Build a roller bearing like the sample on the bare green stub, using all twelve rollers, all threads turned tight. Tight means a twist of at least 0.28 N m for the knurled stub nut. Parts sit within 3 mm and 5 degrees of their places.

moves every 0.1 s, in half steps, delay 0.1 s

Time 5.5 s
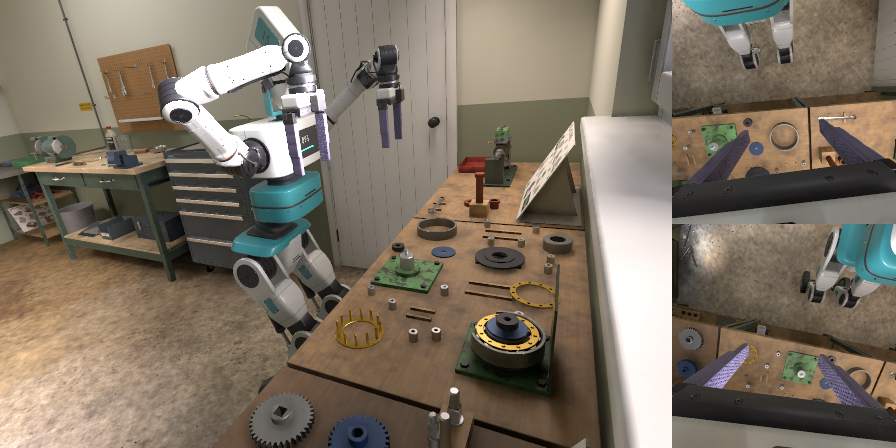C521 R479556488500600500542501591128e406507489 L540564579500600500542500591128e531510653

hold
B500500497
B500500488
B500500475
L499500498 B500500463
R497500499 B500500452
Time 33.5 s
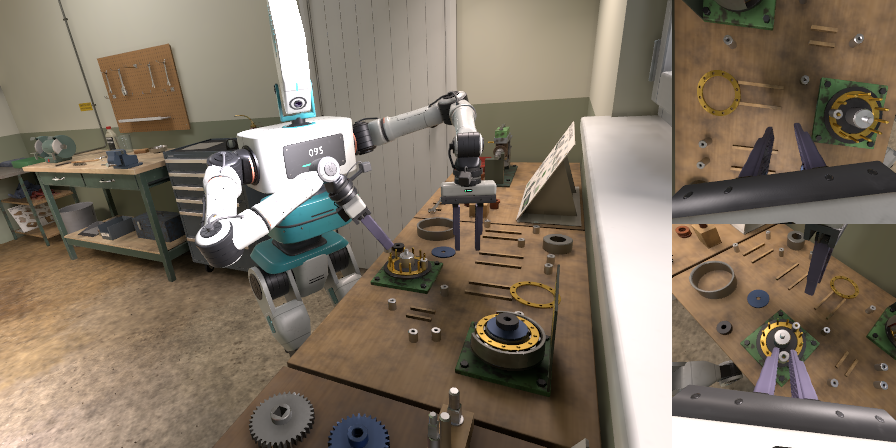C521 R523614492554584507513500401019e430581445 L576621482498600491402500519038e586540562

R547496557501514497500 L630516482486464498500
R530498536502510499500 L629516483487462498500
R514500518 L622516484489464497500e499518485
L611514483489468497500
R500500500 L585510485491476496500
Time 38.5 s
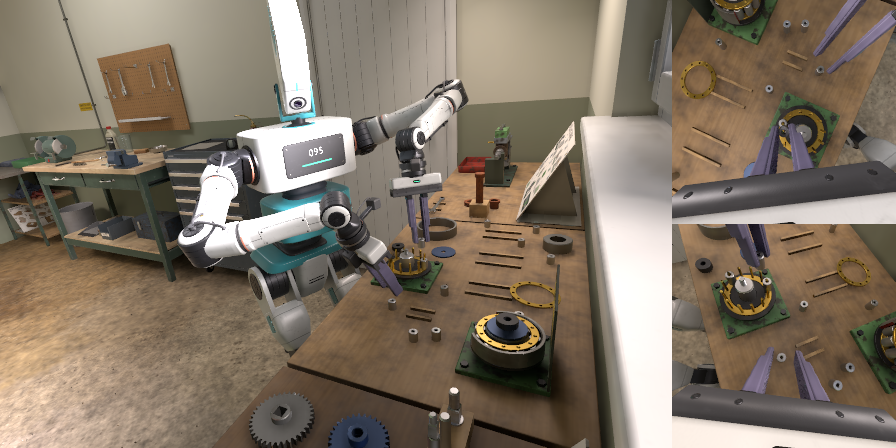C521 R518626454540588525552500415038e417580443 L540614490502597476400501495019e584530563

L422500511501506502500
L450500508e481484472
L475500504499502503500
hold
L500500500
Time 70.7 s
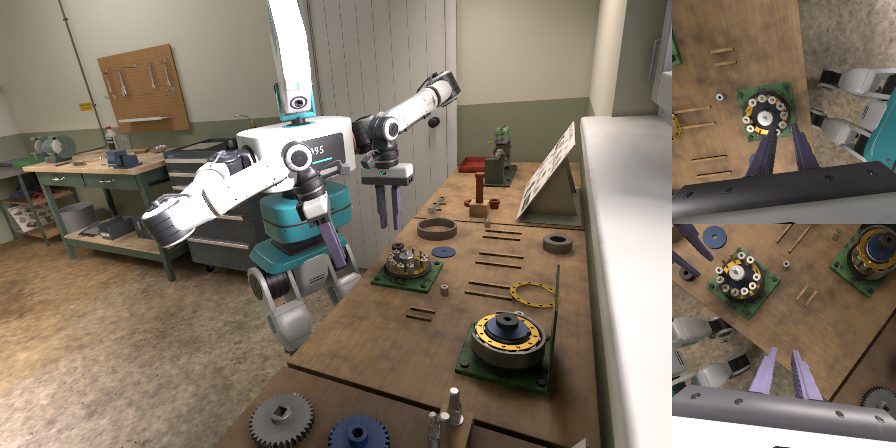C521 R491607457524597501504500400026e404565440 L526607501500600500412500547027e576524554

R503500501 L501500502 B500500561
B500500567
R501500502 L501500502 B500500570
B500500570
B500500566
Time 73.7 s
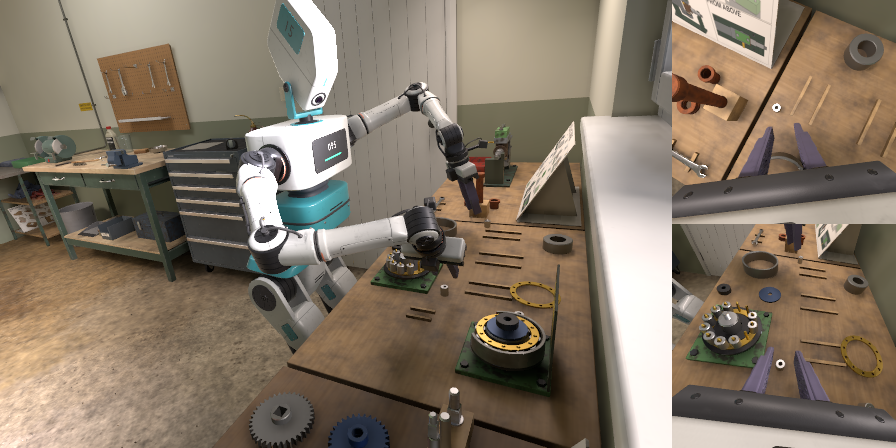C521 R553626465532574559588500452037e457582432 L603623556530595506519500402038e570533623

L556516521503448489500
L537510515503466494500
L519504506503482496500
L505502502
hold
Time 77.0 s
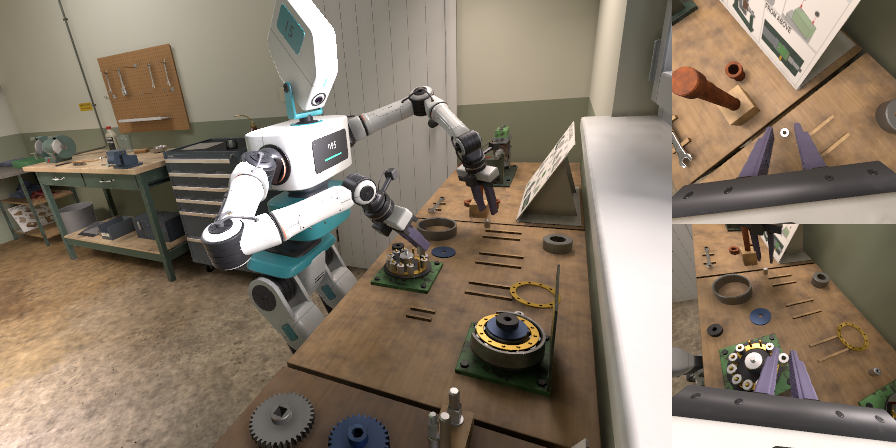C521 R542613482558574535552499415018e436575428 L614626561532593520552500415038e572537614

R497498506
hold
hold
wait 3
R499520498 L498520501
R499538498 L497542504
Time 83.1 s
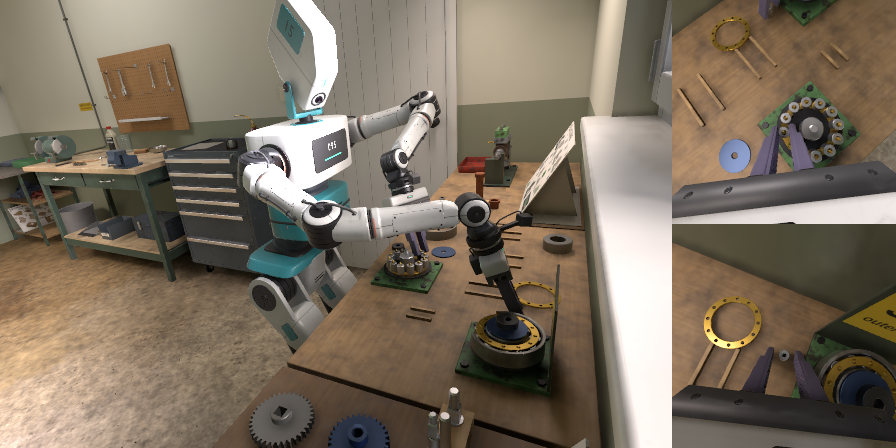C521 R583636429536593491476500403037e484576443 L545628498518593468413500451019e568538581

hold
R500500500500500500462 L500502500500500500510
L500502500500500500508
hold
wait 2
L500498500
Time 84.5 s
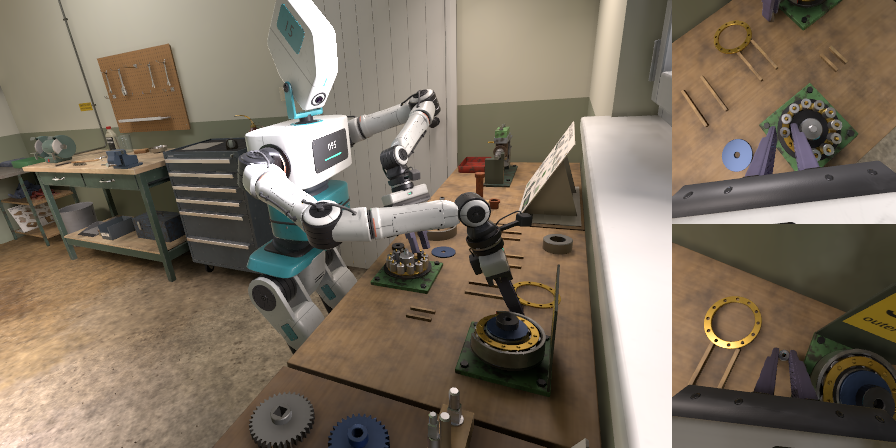C521 R583636429536593491476500403019e484576443 L545624498518593467413500451027e568536582

R490440516500502500500 L584466506496492497540
R479434538500504500500 L611494510495490498540
R462448565500508500500 L621510512494490497540e516518548
R448470590501510502500 L624514512495490496540e512518536
R438482602501510502500 L623512511495490496540e511522530
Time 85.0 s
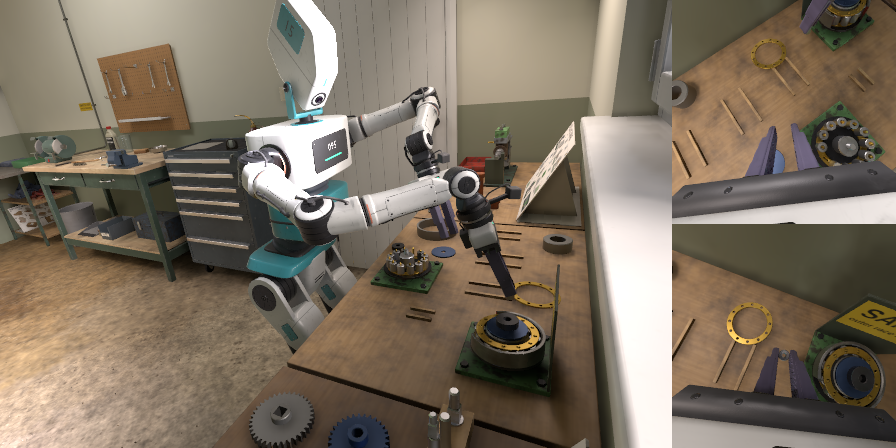C521 R579623437537592489473500404019e480572439 L569618500523591466417500445027e571536594

R437484605501510502500 L623512511493490495540e510524528
R437486605502512504500 L623514511493490495540
R437486605502512504500 L623514511495490494525
R437484605501512502500 L623514511495488494500
R435484606501512502500 L623512511495488494500
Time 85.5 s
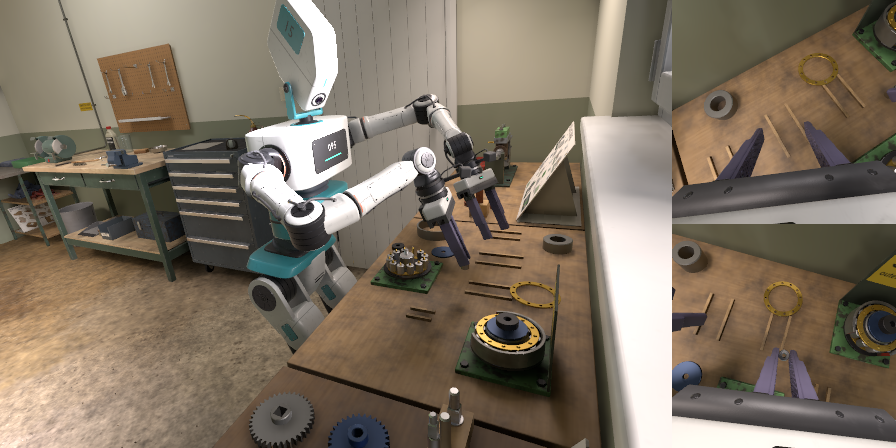C521 R563618465535592486463500407019e476574437 L602621503529588464422500437086e574543600

R436486607502512504500e539488523 L623512511495490494500
R440488606502512504500e545456522 L622512509495490494500
R443490599501510502500e544438520 L614512506495490494500
R447494588501510502500e544432524 L600510507495492494500
R458498567501508502500e539442527 L574508504495494496500
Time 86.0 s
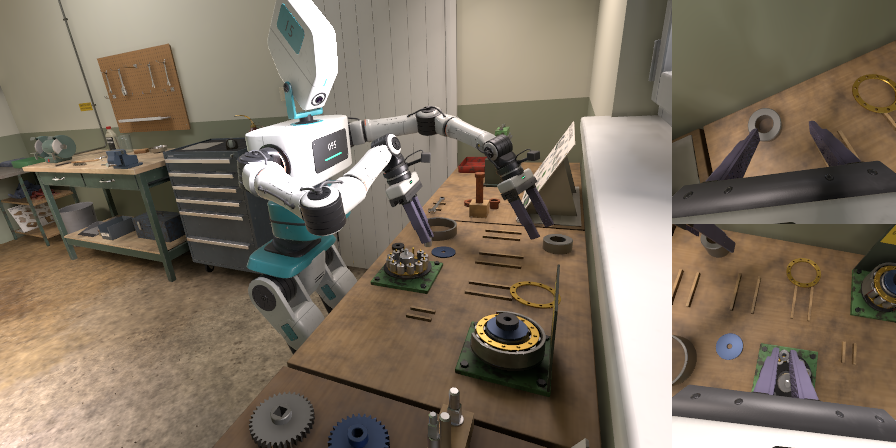C521 R547614492534592482453500412019e486566442 L635625506536586463429500430092e574553595

R473500543e525468518 L548506502498496496500
R486500521501502502500e513492511 L521502498e499508485
L507498496499498498500e500496496
hold
hold
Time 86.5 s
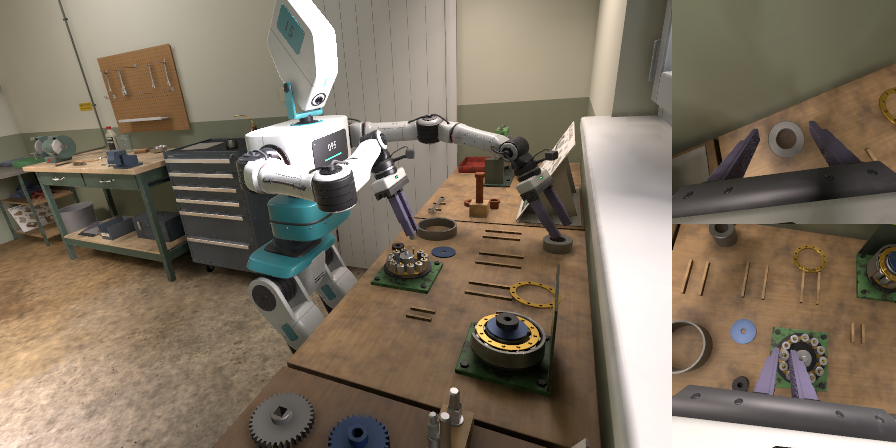C521 R540613503532593481449500414019e492558446 L647626507539584463431500428092e573558589

hold
L500498500
hold
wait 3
L499500498
hold
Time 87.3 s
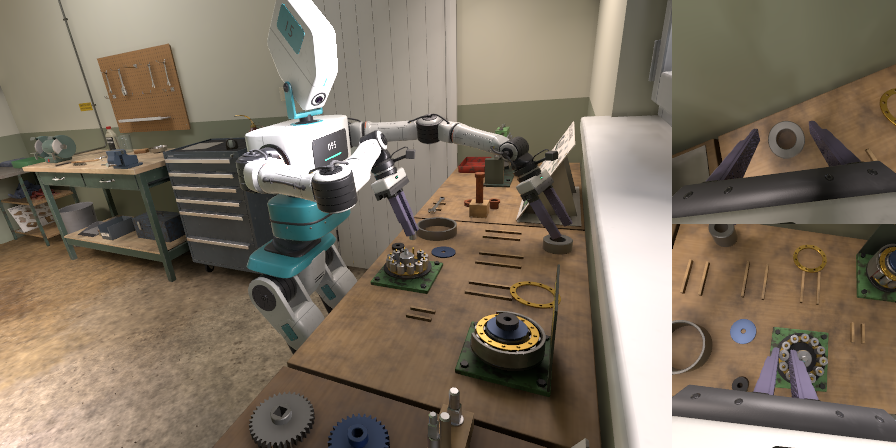C521 R540613503532593481449500414019e492559446 L647626507540584463431500428092e573558589

hold
hold
R501518502 L498514501
R499534503 L495528503
R499536503 L496534505
R501528502502498499500 L499528503
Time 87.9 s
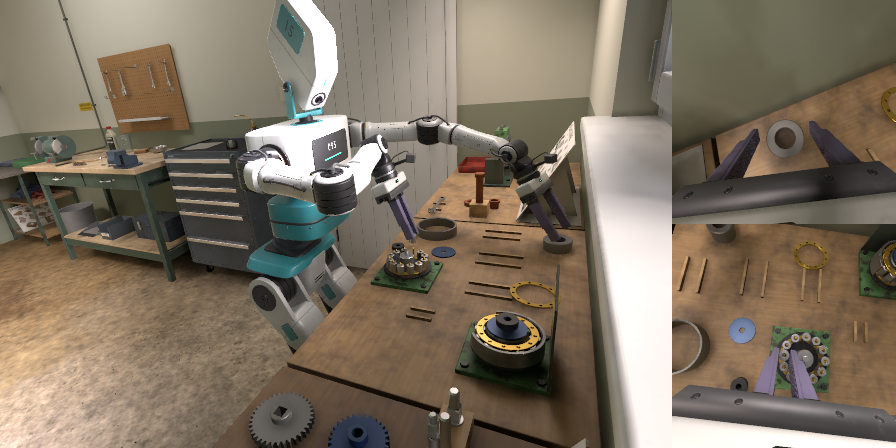C521 R540617503532593481449500414019e492561446 L646629507539584463431500427092e573559589

R500526500 L500516500
R499530498
R500534500
R500532500
R500520500
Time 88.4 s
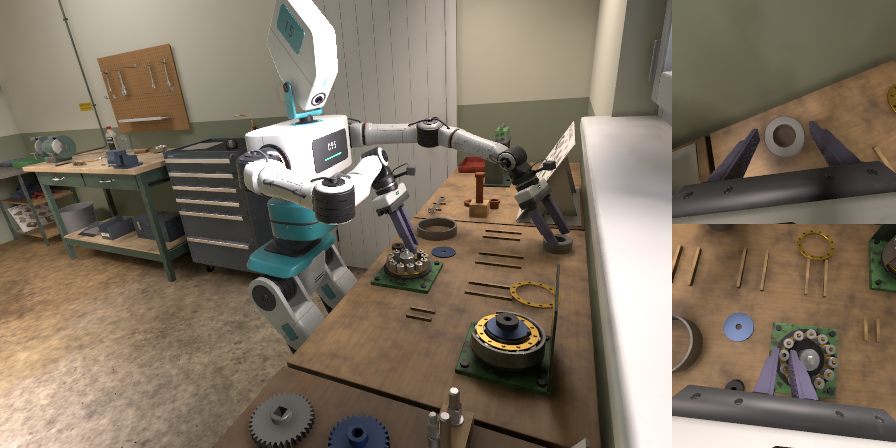C521 R540626503532593482450500413019e491566446 L646633507540584463431500428092e573561589

hold
hold
R500502500500500500510 L500502500500500500460
R500502500500500500508 L500502500500500500460
L500500500500500500460
L500500500
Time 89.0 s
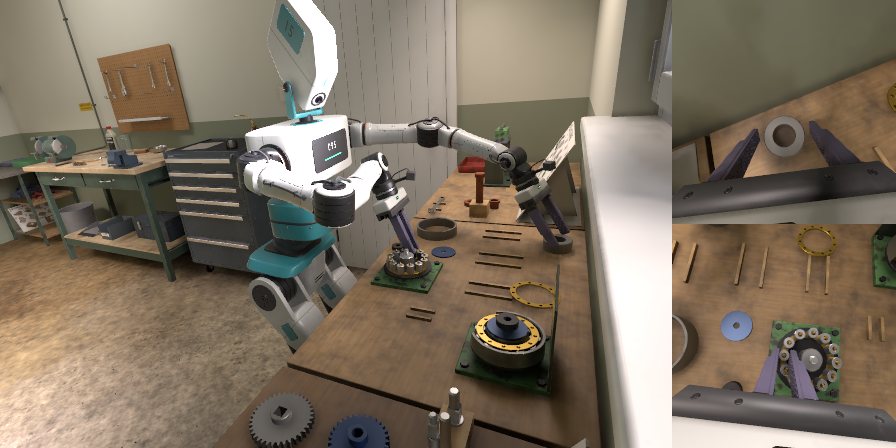C521 R540628503533593481450500413027e491567446 L646633507540584463431500428092e573561589

L500500500500500500460
L500500500500500500490
L500500500500500500490
L500500500500500500490
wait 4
R500478500
R505456497
R528446481499492498500
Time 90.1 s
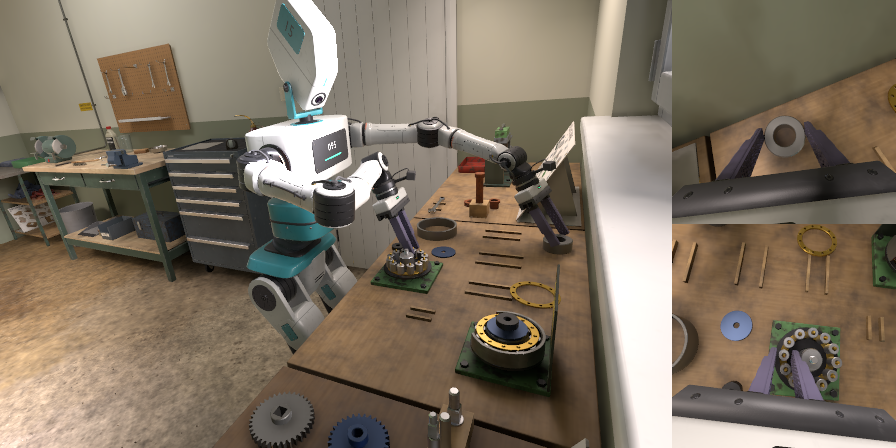C521 R540626503533593482450500413027e491566446 L646633507540584463431500427075e573561589

R555448458499484498540
R580468436498476496540
R596492425497470495540 L500496500
R604508419498470492540 L500478500
R604516419498470492540e482504487 L495454498
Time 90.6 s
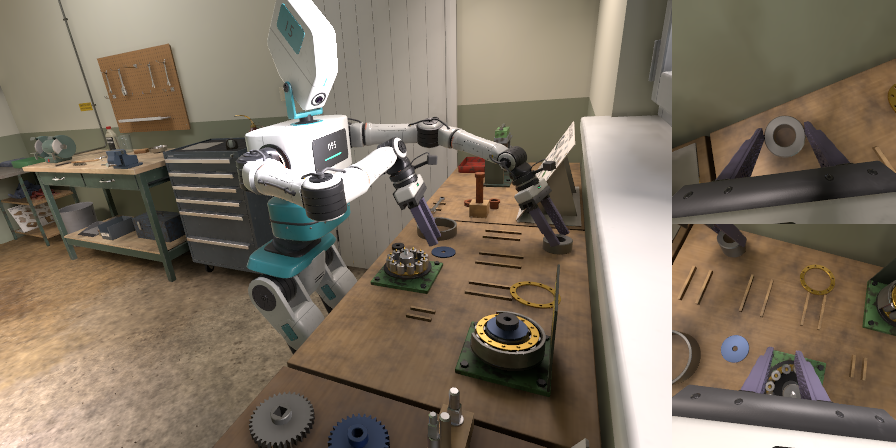C521 R556617491537592486465500406050e486561441 L646633507540584463431500427075e573561589

R602518418498468492540 L473428491
R602518418500468491536 L441420490
R603522420500470491500 L405440486
R602524422499470489500 L379466484498502501500
R596522428500472491500 L369482482e497452524
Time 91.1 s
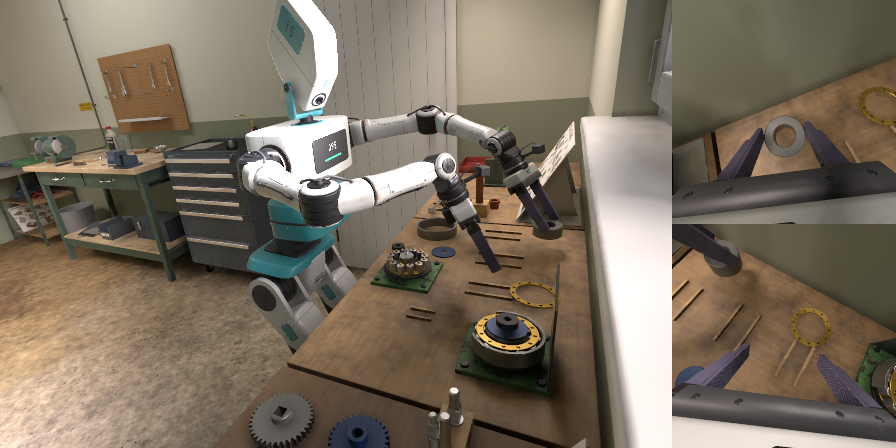C521 R584621468545589498493501400124e485564441 L634619505540584463431501427075e574549597

R587518432498476492500 L371480481e494456505
R566514450498480492500 L370478480500502500500e492462497
R544510468499486494500 L367480479e491468487
R523506484 L366480480e488468477
R509502495 L365480478e486472464
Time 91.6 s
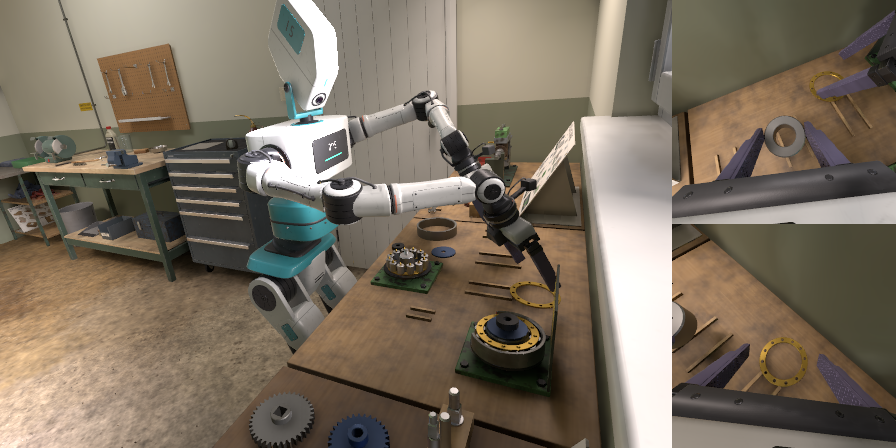C521 R604626452549587508515501401124e496567451 L599615501540584463430501428075e572538598

L365480478e483470459
L365480478498502501500e480474448
L367480479e473474440
L367482479e467476432
L373488480500502500500e463480429
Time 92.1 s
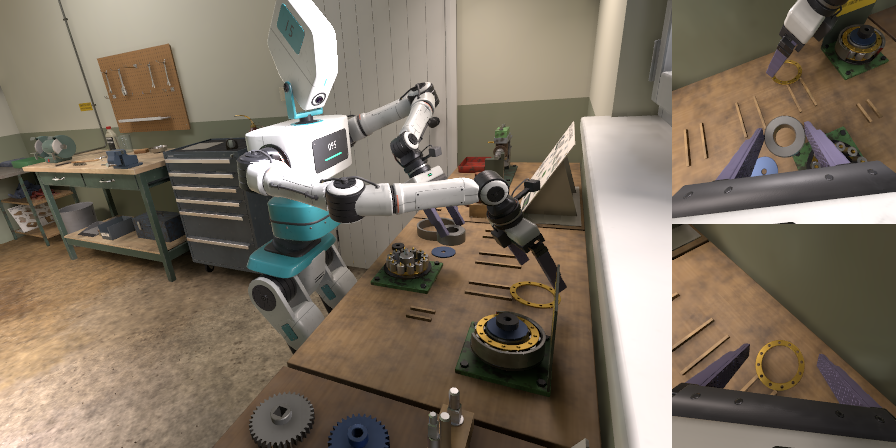C521 R606626452549587508515500401124e497567452 L563611495539584462430500429075e567531586

L383492484e461488430
L410494488e465488446
L439494491
L470494495
hold
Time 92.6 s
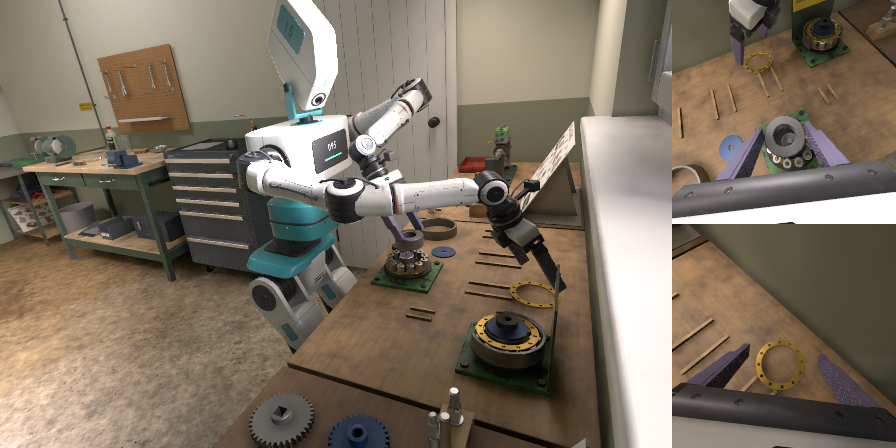C521 R605626452549587507515500401124e497567452 L536610491539584462430501429075e558527569

hold
hold
hold
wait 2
R498514501504500507500 L499512503
R494528501506500512500 L499526503
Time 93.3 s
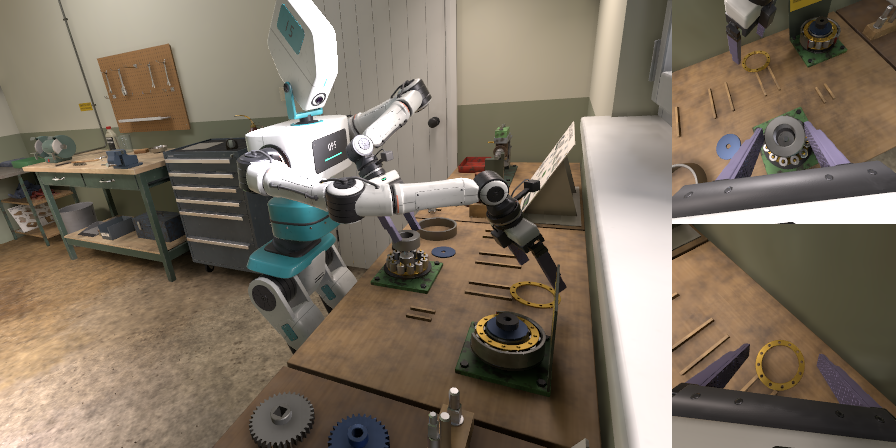C521 R606626452549587508515500401124e497567452 L535610491539584462429500429075e557527569

R495540503506500511500 L499528503
R494546501 L498518501
R495540503 L496512500
R498530501500500500500 L498508501
R500514500 L501506502
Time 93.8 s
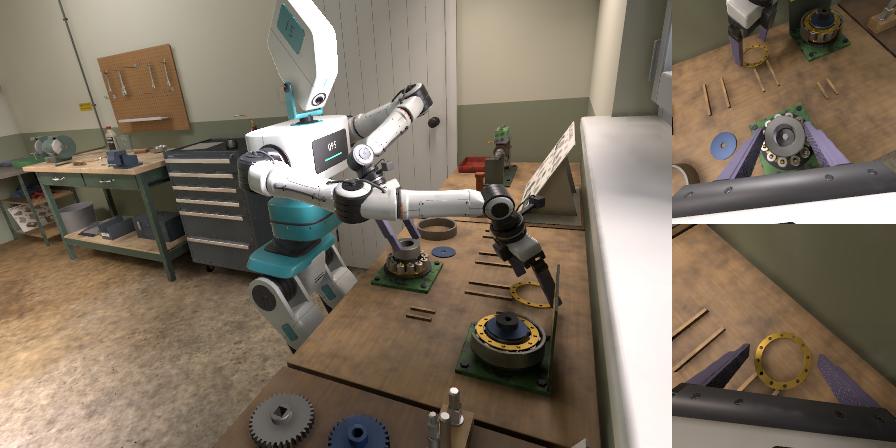C521 R604636452543589511515505401124e501571458 L535617491539584462429500429075e558531567

L501506502
L498508501
R500500500 L498506501
L500502500
hold
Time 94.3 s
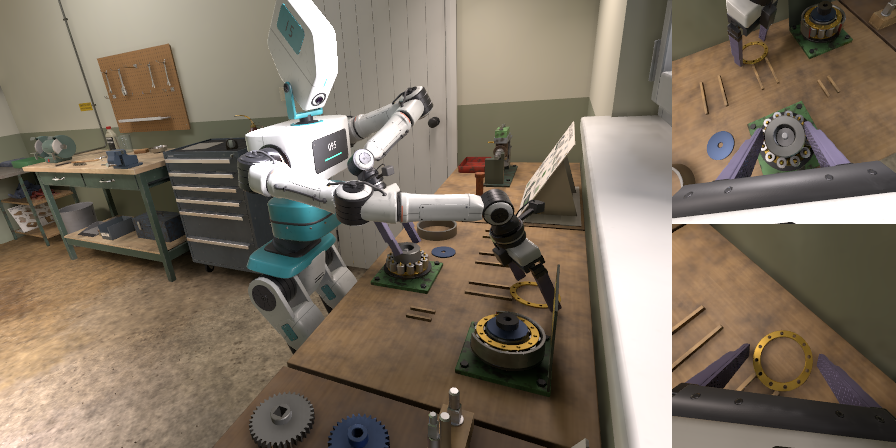C521 R604638452543589511515505401124e501571458 L535620491539584462429500429075e558533566

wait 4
L499494503
hold
hold
hold
L499508503
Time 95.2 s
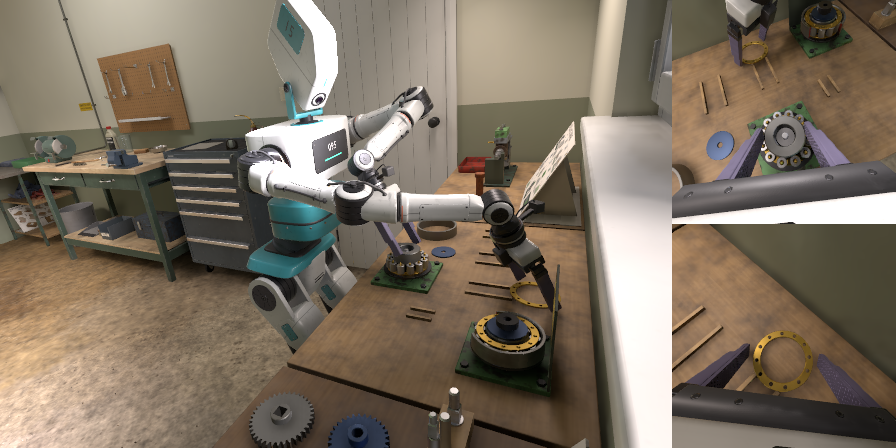C521 R604638452543589511515505401124e501571459 L535620491538584462429500429075e558533566

L499520503
L499520503
L499512503
L499504503
hold
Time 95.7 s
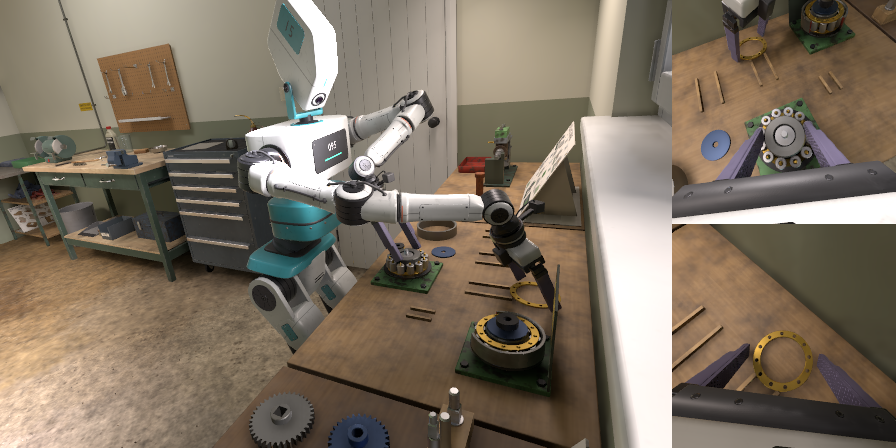C521 R604638452543589511515505401124e501571459 L535624492538584461429500429075e558536565

R500500500500500500460 L500500500500500500510
R500500500500500500460 L501500502500500500508
R500500500500500500460
R500500500
hold
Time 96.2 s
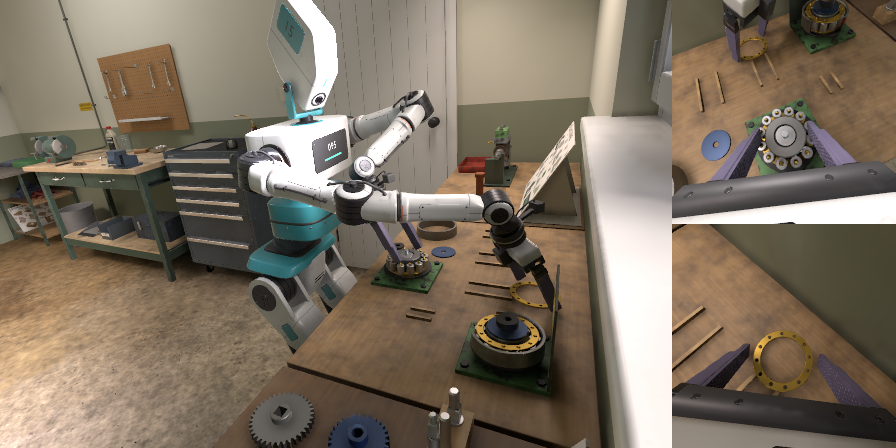C521 R604638452543589511515505401117e501571459 L535624492539584461429500429085e558536565

R500500500500500500460
R500500500500500500490
R500500500500500500490
R500500500500500500490
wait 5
R500484500496500493500 L500480500
R500466500494500488500 L503462505501502502500
R493452504494498489500 L515460537507508505500e521466554
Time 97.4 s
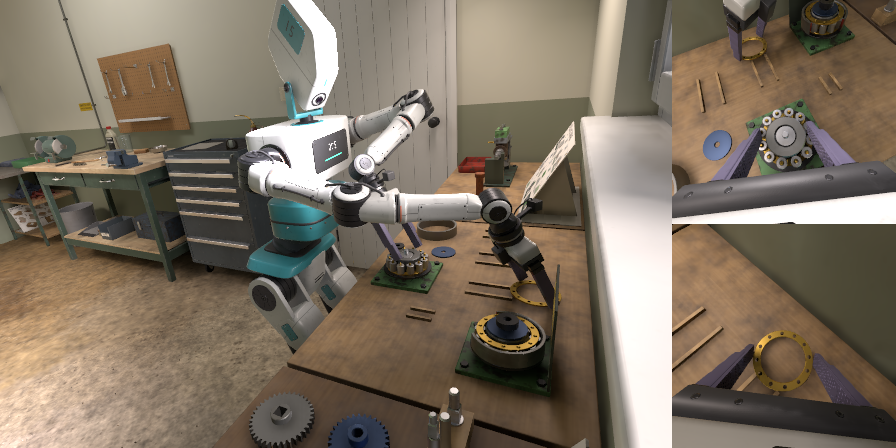C521 R604636452546588509515502401109e500572456 L535622492538584461429500429083e558535565

R485446510 L530468575512514510540e539468592
R457452527500496500500 L542482602516518514540e549480625
R428460544500494500500 L548496615520520517540e546496641
R406472553500494500500 L548508619522522516539e535508642
R398476560503492501500 L549514621522522516500e521518636
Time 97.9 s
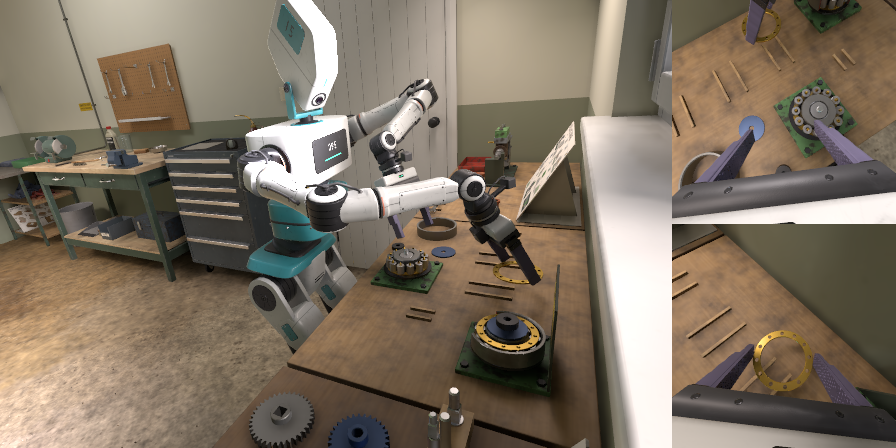C521 R593624459550586508518499402109e487568443 L545616515523592468419500441121e568529592

R397478562504490503500 L549520621523522515500e508520629
R396478561502490504500 L549524621524522512500e498522618
R394478562501492502500 L549526621524522512500e491526604
R394480562501492502500 L549526621526522511500e486526595
R395486563501492502500 L547526616525522509500e482524575
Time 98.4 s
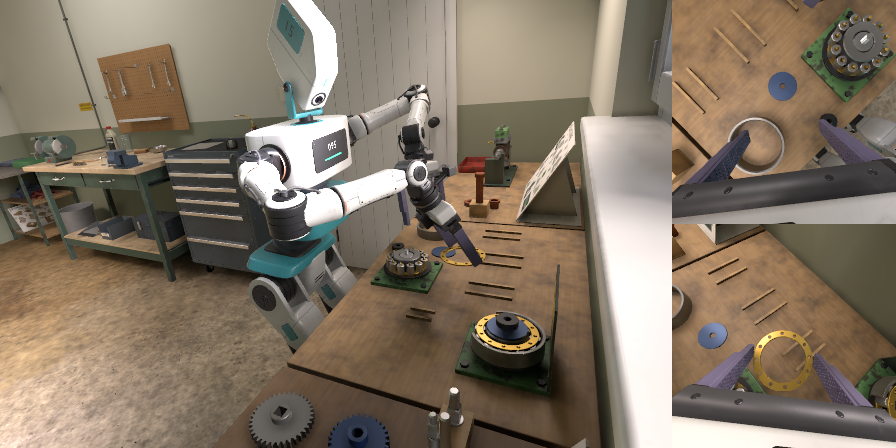C521 R565618476549586512525499403109e468565431 L559622547506599485409500459128e570535626

R399490561501492502500 L543524604524518508500e483520563
R403494557501492502500 L533522577518514504500e488516538
R414498551501492502500 L521518550513508502500e494510519
R436500538 L510512524507504501500
R459502526502496504500
